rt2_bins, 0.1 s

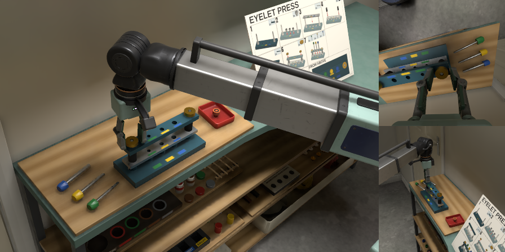R 673 353 133, 0 0 -100, 20 98 0, 38. Camera 59 795 842, 53 -54 -66, -67 -74 7

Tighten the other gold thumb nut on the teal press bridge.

0 128 128 128 128 128 128 154
